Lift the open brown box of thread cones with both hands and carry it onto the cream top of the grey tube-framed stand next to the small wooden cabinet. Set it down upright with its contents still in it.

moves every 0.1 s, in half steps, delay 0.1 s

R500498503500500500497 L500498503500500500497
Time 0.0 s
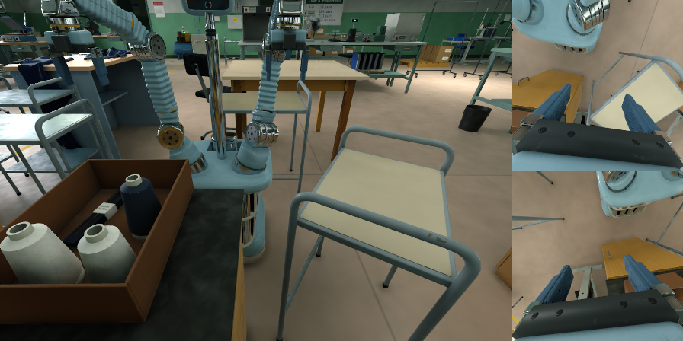C532 R374532423500600500600500499094e397512488 L519532436500600500600500499094e514514504

R503498497497500500500 L494498494
R506502489494500500493 L482500482497500500492
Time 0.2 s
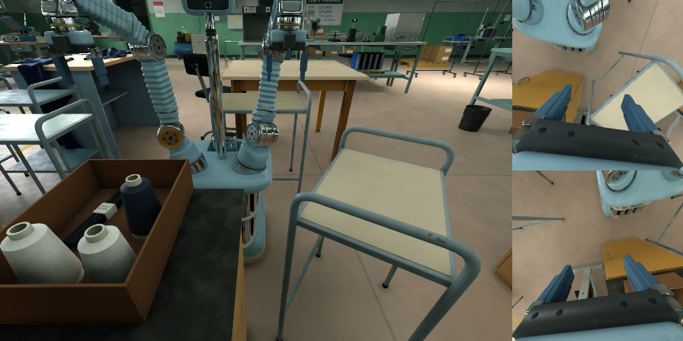C532 R374532423500600500600500499091e397512488 L519532436500600500600500499091e514514504

R511506477489500500500 L465502462493500501500
R517512466480500500491 L448502447489500500491
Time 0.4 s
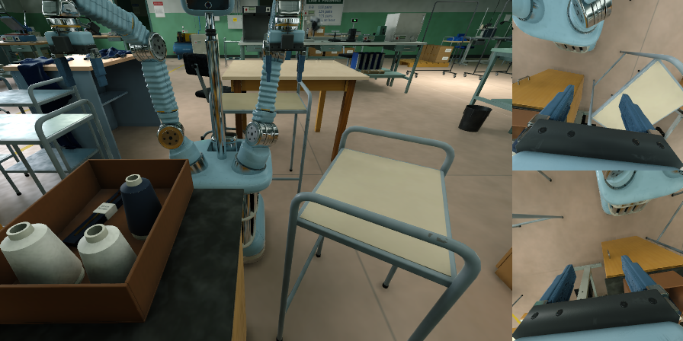C532 R375533421500600497600500499084e397512489 L517532433500600499600500499083e514514503

R524516456475500500500 L434504433489500500500
R527520451472500500490 L421508423486500500491
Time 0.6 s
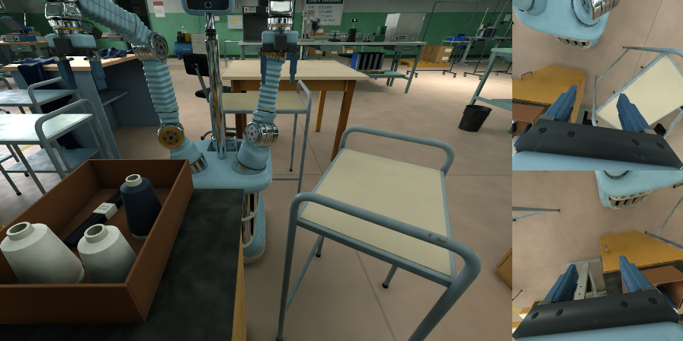C532 R377535417500599490600500499075e399512490 L511533427501600495600499499074e515514500

R529522446472500500500 L414512416484500501500
R529522449472500500491 L414510419484500501490
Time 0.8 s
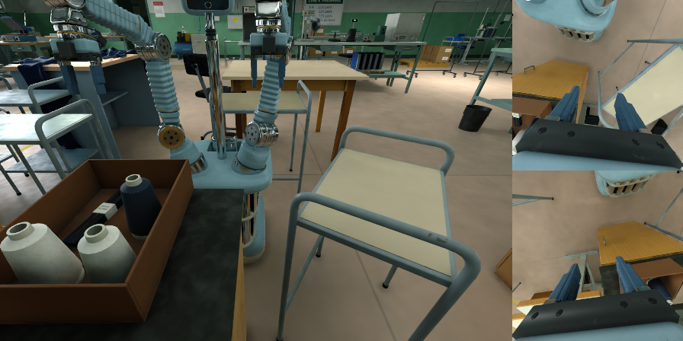C532 R380537412500598480600500500065e401512492 L503534419501600491600499500065e519514494

R530522448469498500500e531502523 L413508418483500503500e576536355
R530522448469498500491 L413508418483500503491
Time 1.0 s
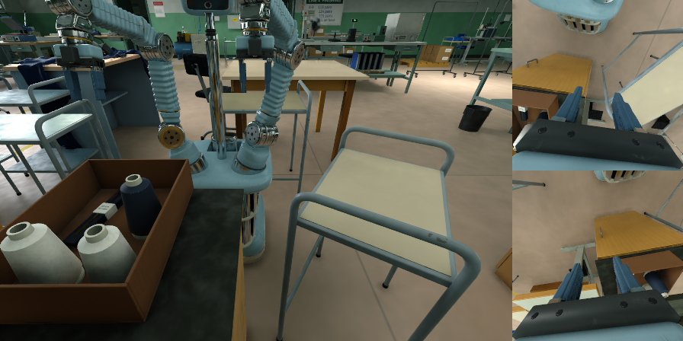C532 R382540406500596471600500500056e403512494 L494535411501599486600499500055e526516483

R530522448469500500500 L404510417483500503500
R529524449469500500493 L407512417484500501494
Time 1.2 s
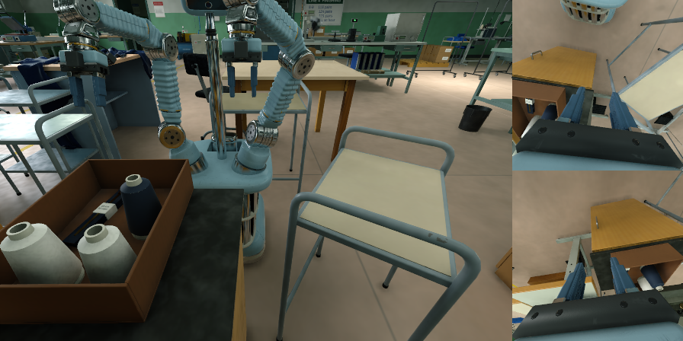C532 R386542400500592461600500500047e406513496 L486536402501598481600499500046e531520467

R529524449469500500500 L411514416483500500500
R529524446467500501500 L413516412483500500500
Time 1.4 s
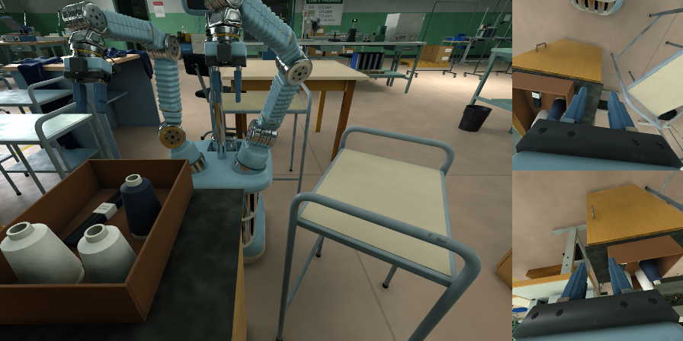C532 R389545395500587451600500500040e408513498 L476538394500597476600500500040e527523456

R526524446467500501500 L418516412484500501500e432520437
R526524444467498501500 L426518408484500501500e428522442
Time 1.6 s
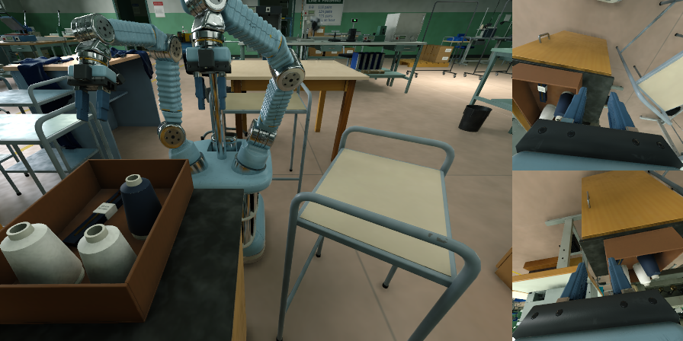C532 R391548389500582442600500500040e409513500 L468540385501596471600499500040e521525447

R522520445469498500500 L437518408483500500500e434526447
R517516449472500500500 L451520411483500500500
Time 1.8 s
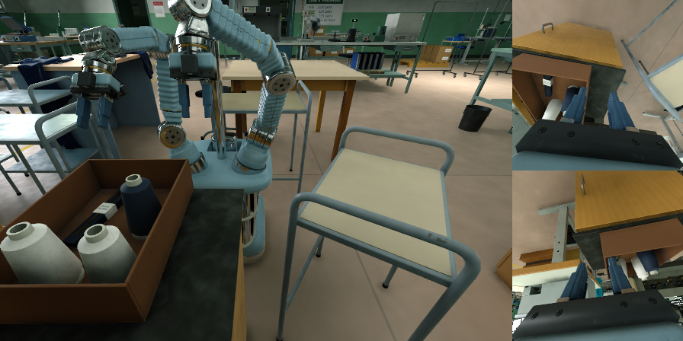C532 R394551383500575434600500500040e410513501 L461542375500594467600500500040e513527441

R512510460479500498500 L469516429487500501500
R506506472484500499500 L485510448490500501500
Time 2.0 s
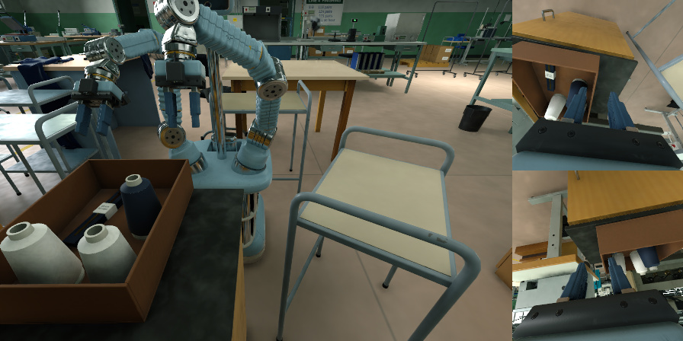C532 R395553378500569427600500500040e409513500 L456544367500593462600500500040e507530436

R501502484490500499500 L495504469
R503498494494500500500
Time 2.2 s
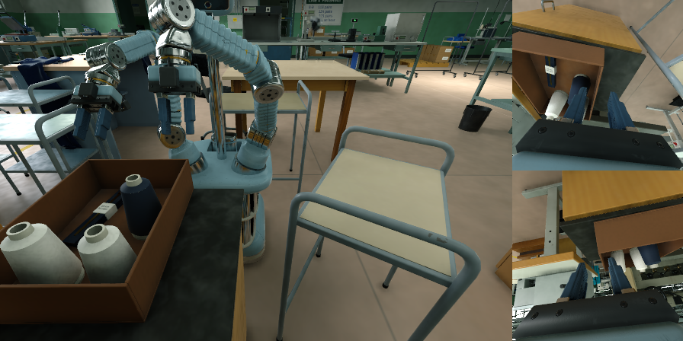C532 R396553376500565424600500500040e408513500 L455545362500592460600500500040e504532433

hold
R501496501 L501496501
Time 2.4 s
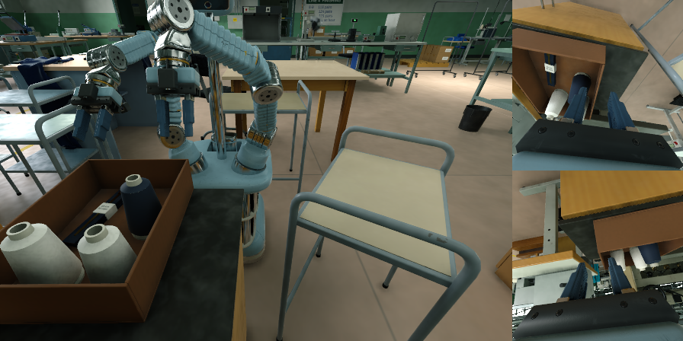C532 R396553375500564423600500500040e407513499 L455546361500592460600500500040e503533433

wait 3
R500496503 L501494504
R500494503
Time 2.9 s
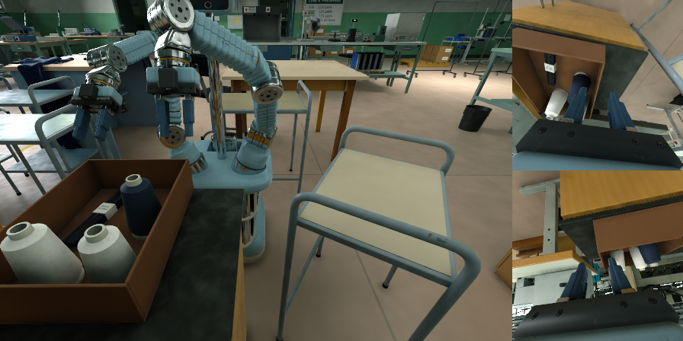C532 R396553375500564423600500500040e407513499 L455546361500591459600500500040e504533433

hold
hold
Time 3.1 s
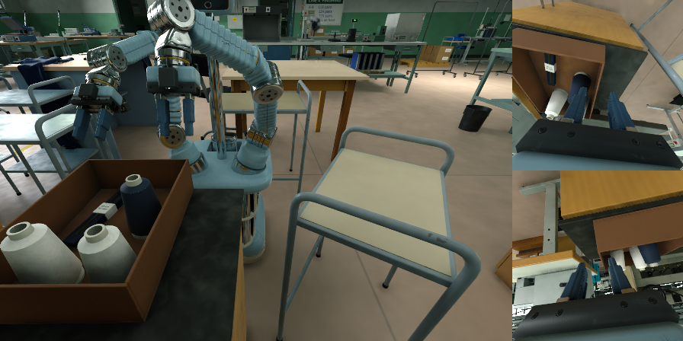C532 R396553375500564423600500500040e407513500 L455545361500591459600500500040e504532433

R500498500 L501496499
R501498487 L501498490
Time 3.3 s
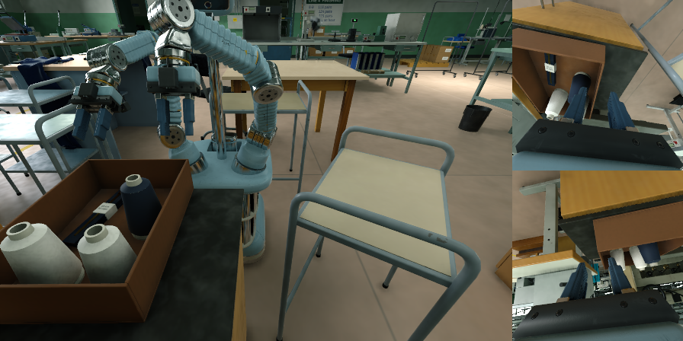C532 R396553375500564423600500500040e407513500 L455545361500591459600500500040e504532433

R503500472 L502502476
R503508449 L503514458
